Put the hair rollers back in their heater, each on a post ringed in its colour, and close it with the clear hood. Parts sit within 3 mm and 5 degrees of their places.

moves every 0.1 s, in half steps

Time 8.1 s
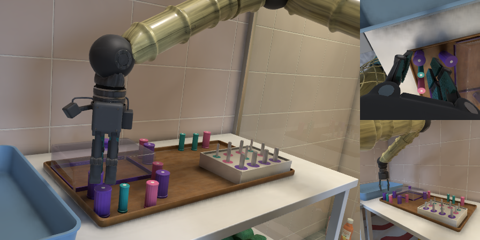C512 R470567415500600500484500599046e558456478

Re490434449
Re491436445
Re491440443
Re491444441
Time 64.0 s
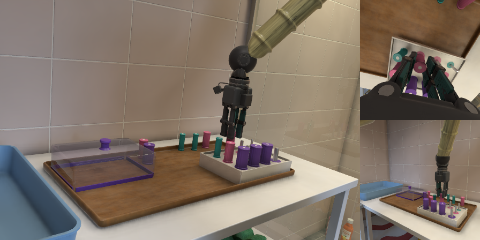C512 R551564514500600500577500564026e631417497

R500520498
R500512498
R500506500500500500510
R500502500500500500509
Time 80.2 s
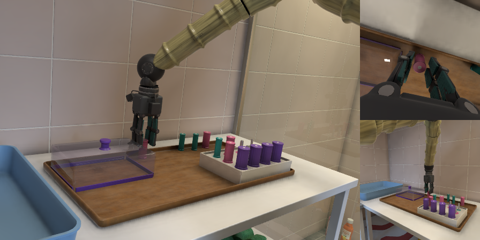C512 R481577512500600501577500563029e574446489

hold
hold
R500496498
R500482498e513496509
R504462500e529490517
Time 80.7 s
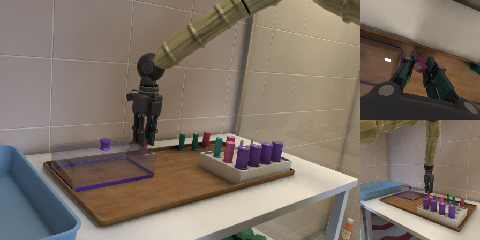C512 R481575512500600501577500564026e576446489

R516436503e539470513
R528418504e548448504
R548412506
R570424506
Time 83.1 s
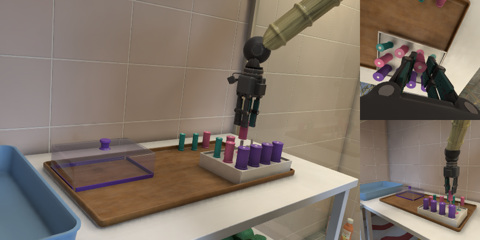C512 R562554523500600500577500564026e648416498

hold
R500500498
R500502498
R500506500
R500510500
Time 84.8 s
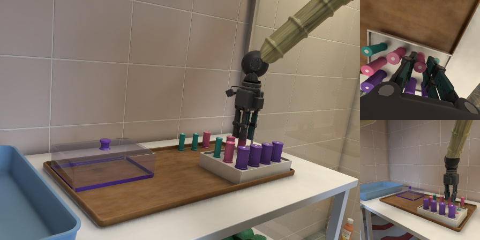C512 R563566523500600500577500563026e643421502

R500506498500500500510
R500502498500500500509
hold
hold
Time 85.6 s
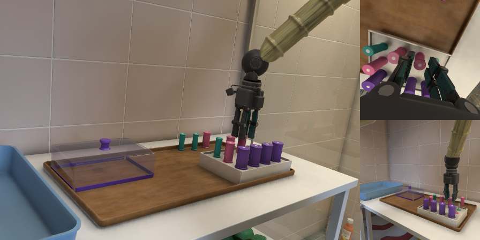C512 R562563523499600500577500564035e644419501

R468446521
R447464537
R425482552500500498497e451524512
R417498559e433532514
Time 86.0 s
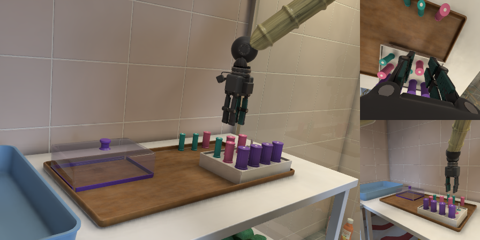C512 R551555531500600500577500564033e640421502

R415504559e432540518
R419510557e432544518
R423520555e432550518
R430530548e438552517
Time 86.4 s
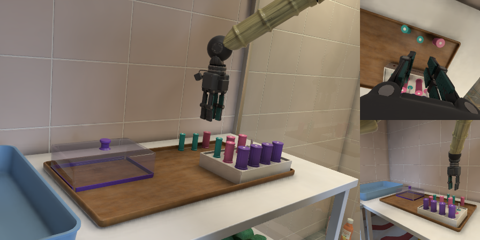C512 R534557544501600500577499564032e625431506

R442538539e447548513
R464538523502500502500e461538509
R483536511e477526506
R494526501
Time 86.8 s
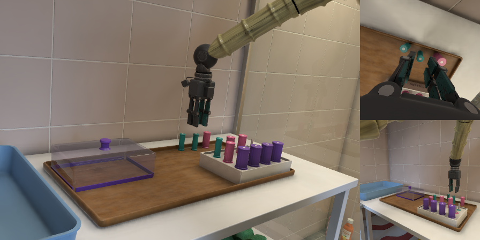C512 R525565550500600500577500563032e616440508

R498514500
hold
hold
R502498500
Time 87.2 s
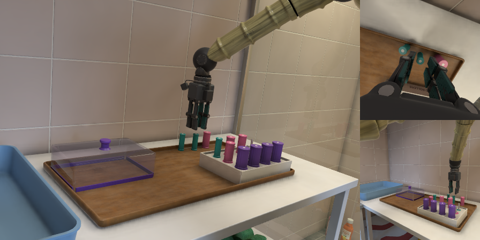C512 R525567550500600501577500564032e615441508

hold
hold
R500500498
hold
hold
R500500498
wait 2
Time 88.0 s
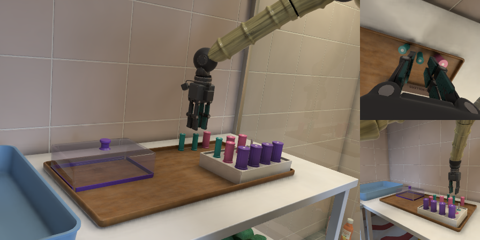C512 R525567550500600501577500563032e615441508

hold
Re491490491
Re472476477
Re461468468
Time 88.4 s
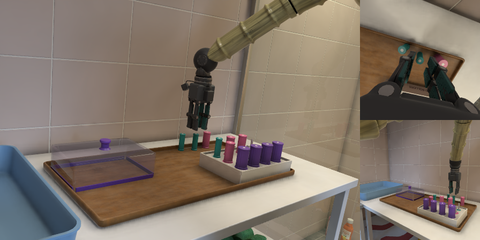C512 R525567550500600501577500563032e612439506

Re457468466
Re455472464
Re455476464
Re455478464
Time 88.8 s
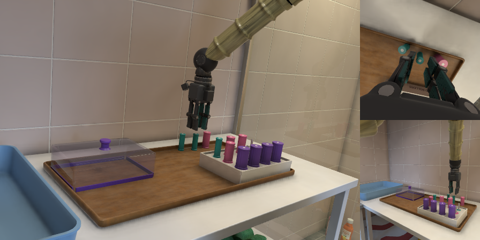C512 R525567550500600500577500563032e603433499

Re455480464
hold
hold
hold
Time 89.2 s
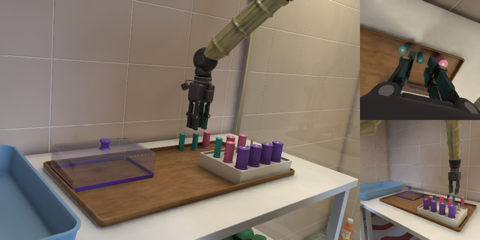C512 R525567550500600501577500563032e597430494

R500512498
R498526496e508522519
R498536498e517532530
R500538502e517534532
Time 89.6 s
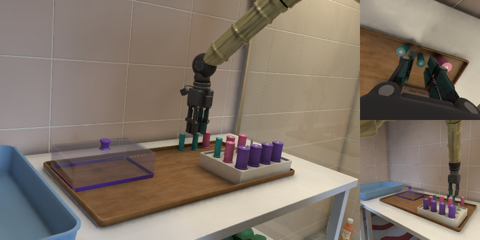C512 R525573549500600501577500564032e599434498

R502530502e514526523
R500518498e511518515
R500506496e507508509
hold
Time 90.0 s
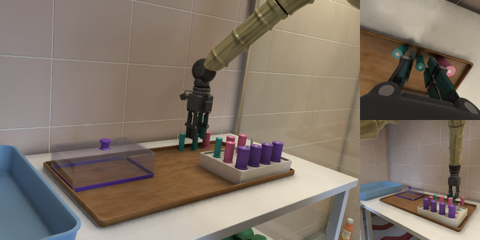C512 R525577550500600501577500563032e601439501

hold
R500500500500500500468
hold
hold
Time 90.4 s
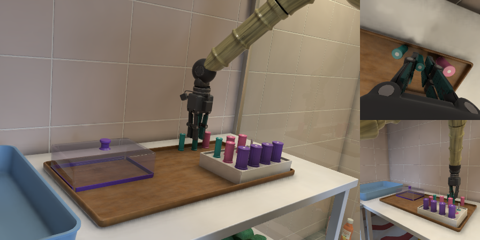C512 R525577550500600501577500563019e601439502

hold
R500498498
R500482498e518496506
R504460496e539490511
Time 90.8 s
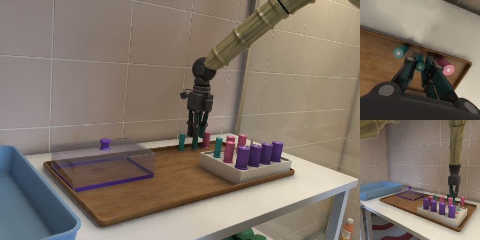C512 R525574549500600501577500563018e603438502

R519434494e573478516
R533418489e598476523
R552418478e616476522
R571430472e610464508
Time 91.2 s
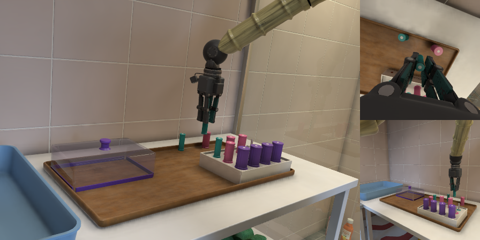C512 R534558546499600501577500563018e622433506

R585448465e599454493
R594464462e592454486
R600478461e592460484
R604486463e590466482
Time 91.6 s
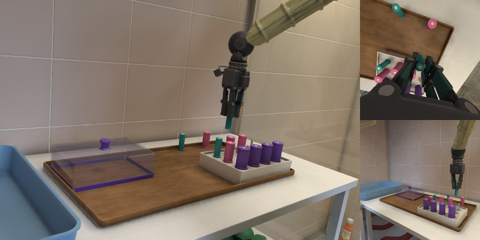C512 R555551538499600501577500564018e644423503

R597496464e582474481
R585502465e570482484
R565512474e547490490
R544518482e524496496
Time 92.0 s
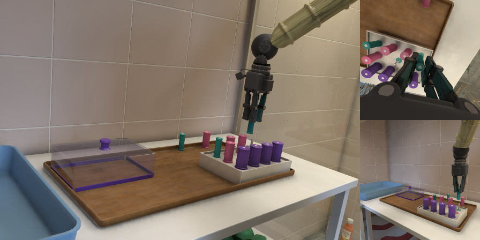C512 R571552532499600501577500564018e659419500

R521520492
R506514499
R500508498
hold
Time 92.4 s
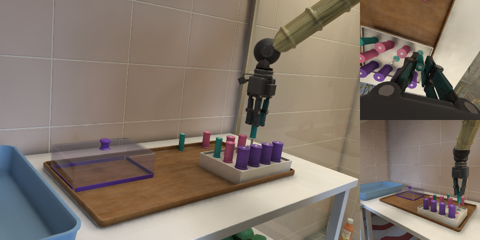C512 R573554531500600501577500563018e660419501

R500498498
hold
hold
R498500500
hold
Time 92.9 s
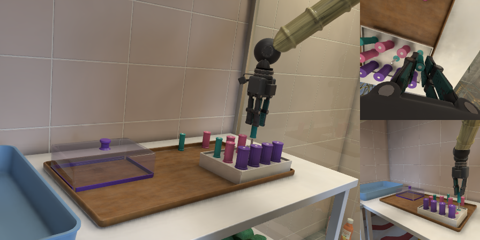C512 R573554531500600501577500563018e660419501

R496498500
R498498500
hold
R502500500
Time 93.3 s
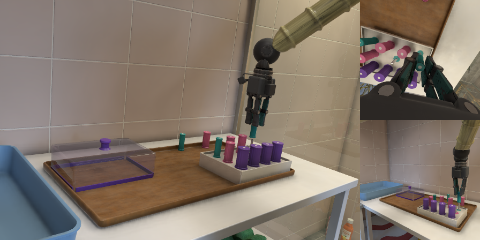C512 R573554532500600501577500564018e660419501

hold
R500500500
R502502500
R502506500
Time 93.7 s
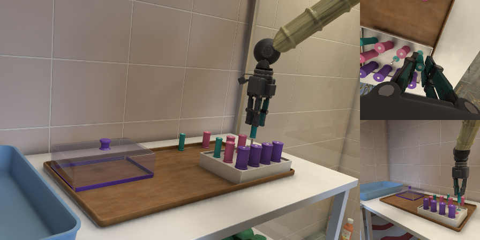C512 R573555532500600501577500564018e660420501

R500508498
R500510498
R500510498
R500508500
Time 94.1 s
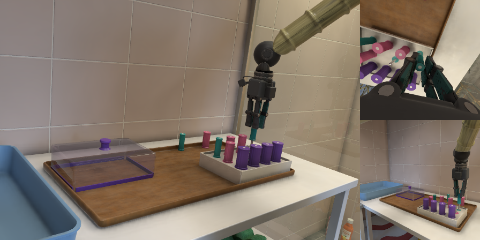C512 R573557532500600501577500564018e660421502

hold
hold
hold
R500510498
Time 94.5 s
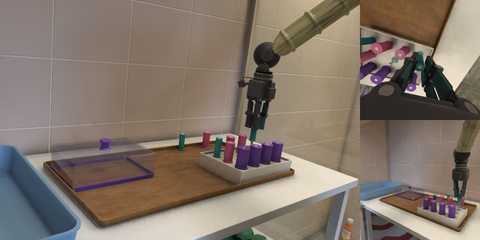C512 R573557532499600500577500564018e660421502

R500522498
R500532500e477508506
R500534500
R500528498
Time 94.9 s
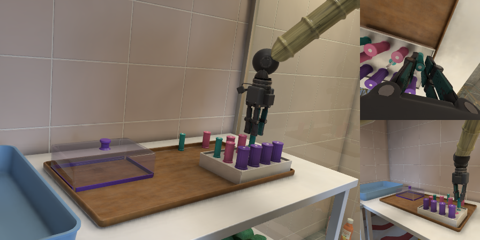C512 R573564532500600500577500564018e656423503

R500520498
R500510498
R500504500500500500510
R500502500
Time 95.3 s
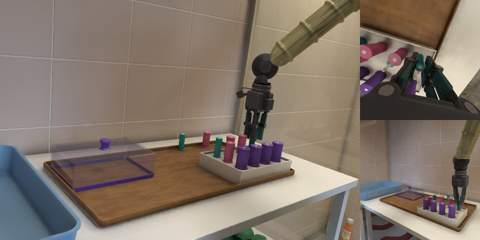C512 R573567532500600501577500563020e655425504

hold
hold
R498496498
R498480498
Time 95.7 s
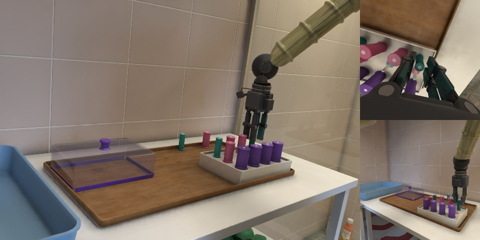C512 R573567532500600501577500563029e655425504

R498466498
R496464502e509484489
R487470511
R465484527
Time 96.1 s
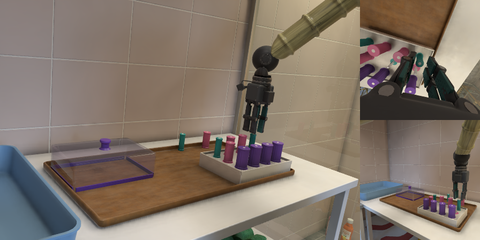C512 R572560533500600501577500564029e657422503

R444496545500500500510
R429502558e438530521
R418502565e428532520
R414502565e426540522
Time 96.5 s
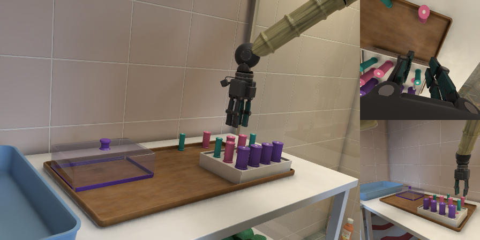C512 R557559545500600500577500564039e645428507

R416506565e426546520
R422512563e428548518
R431518556e434548516
R448524540
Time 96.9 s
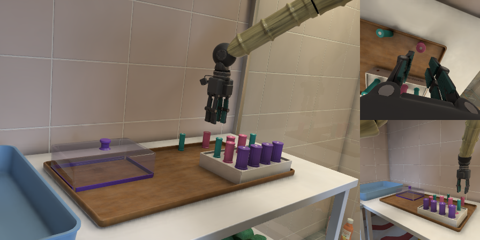C512 R540562558500600500577500563039e630439511

R468528523
R483522511
R494514503
R500506498
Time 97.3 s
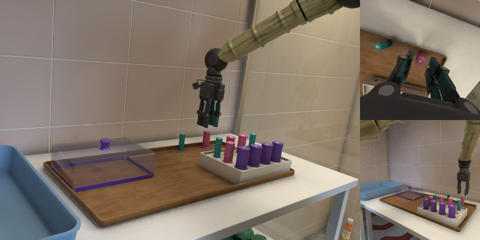C512 R536567562500600500577500563039e624444513

hold
hold
R502498500
hold
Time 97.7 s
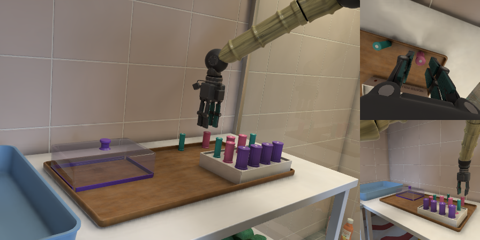C512 R536567562500600501577500564039e625444513

hold
hold
R500498498
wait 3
Re479484486
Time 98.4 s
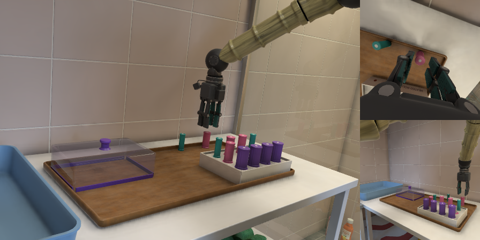C512 R536567562500600501577500563039e625444513

Re460470474
Re454466470
Re454468470
Re454472470
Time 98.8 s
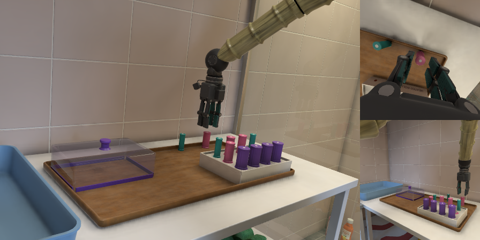C512 R536567561499600501577500563039e616437507

Re454476470
Re458480472
hold
hold
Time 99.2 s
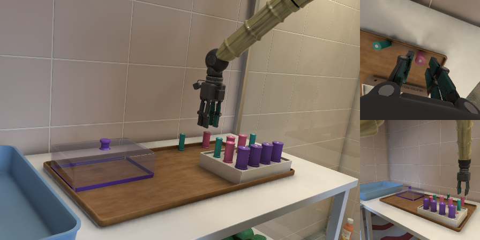C512 R536567562499600501577500563039e609433502

R500500498
hold
hold
R500512498e505512510
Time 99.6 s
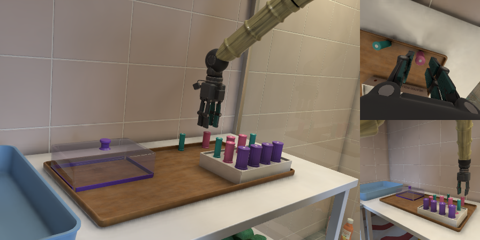C512 R536567561499600501577500563039e608433501

R504528500e516526522
R504540502e520536528
R502540502e518536528
R500528498e514528521
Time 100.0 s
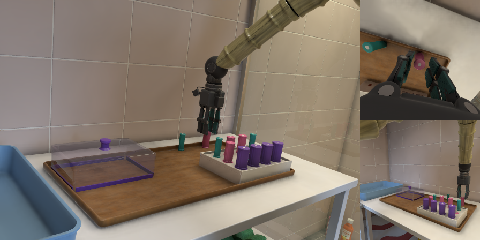C512 R537575562500600500577500563039e612440507

R498516498e513520515
R498506496e505510507
Re502504502
hold
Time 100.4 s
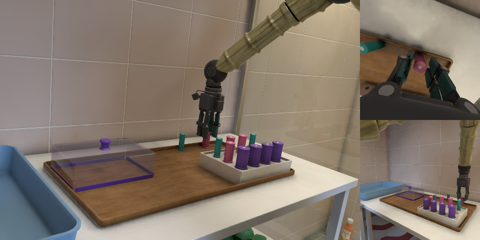C512 R537577562500600501577500563039e613443509

R500498500500500500479
hold
hold
hold
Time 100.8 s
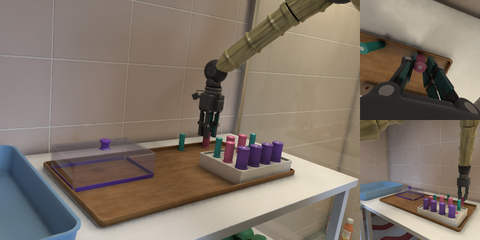C512 R537577562500600501577500563026e613443509

R500498498
R500482498e518496504
R502458496e539490507
R511430489e567484512
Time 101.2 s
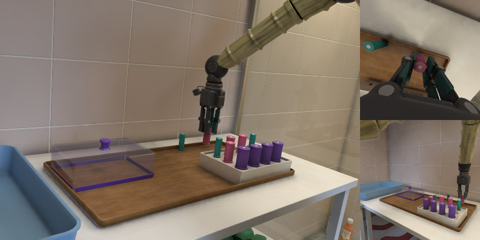C512 R537571561500600501577500564026e617442509

R522412480e587478512
R535408467e587460498
R548418454
R562434439
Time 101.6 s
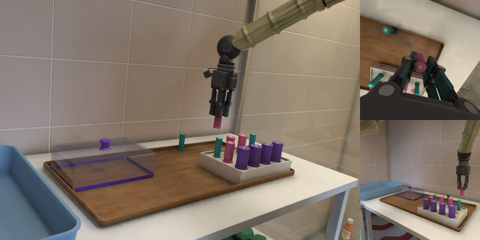C512 R546553553499600501577500563026e636433509

R574450432e579442471
R581468429e577448471
R583482427e577456471
R583492425e577464471
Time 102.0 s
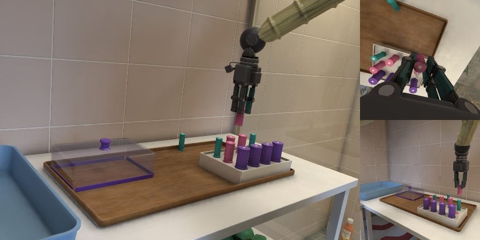C512 R563546538499600501577500564026e654421502

R583498427e573470472
R578506431e563476473
R568516438e548482478
R546530458
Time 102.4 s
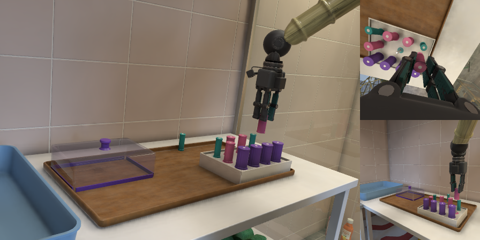C512 R579548524499600501577500564026e668416496

R524538480
R509532493
R502518498
R500506498
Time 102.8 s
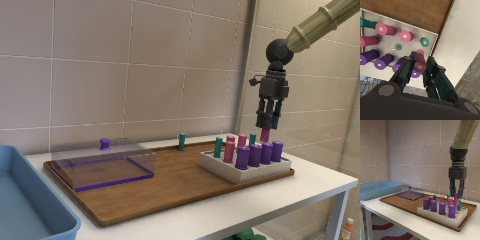C512 R581554522500600500577500564026e668417498

hold
hold
hold
R498500500
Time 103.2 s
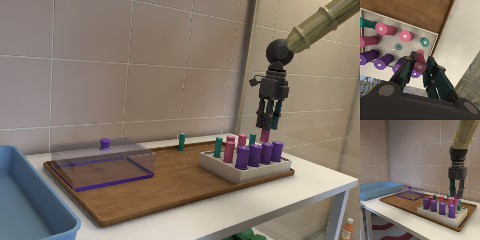C512 R581554522500600501577500564026e668417498

hold
hold
R502502500
R502506500
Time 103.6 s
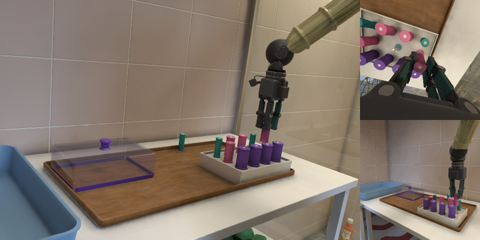C512 R581555523500600501577500564026e668417498

R500510500
R498510500
R498510500
R500506498
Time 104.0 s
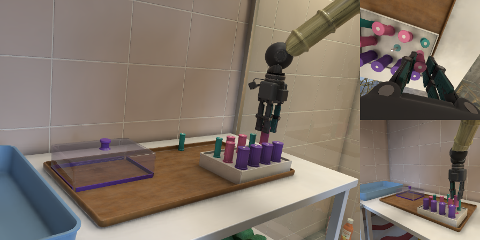C512 R580557523500600501577500564026e667418499

hold
hold
hold
R500510500e488498501
R500522498e481504506
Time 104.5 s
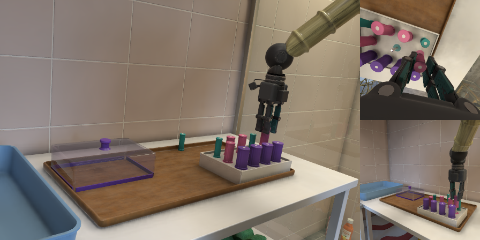C512 R581558523500600501577500564026e666418499

R500530498
R500534498
R502528498
R500520498
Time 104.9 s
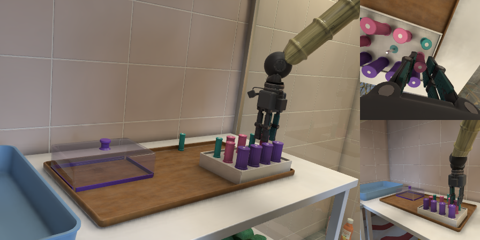C512 R581565522499600501577500564026e663421501

R500512498
R500506498500500498510
R502502498500500498509
hold
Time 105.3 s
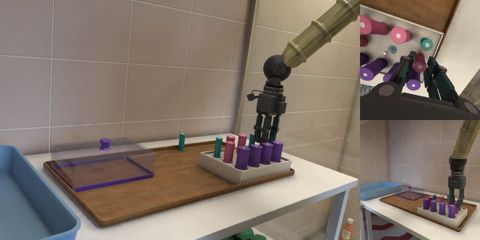C512 R581567522500600501577499563035e661421502

R500498498
R498494498
R498480500
R498464500e517486487
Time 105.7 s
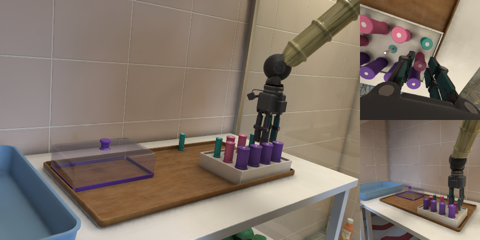C512 R581565522500600501577499564035e662421502

R488450503e516482483
R471448508e501486488
R440464517e470496501
R413484527500500500497e437508512
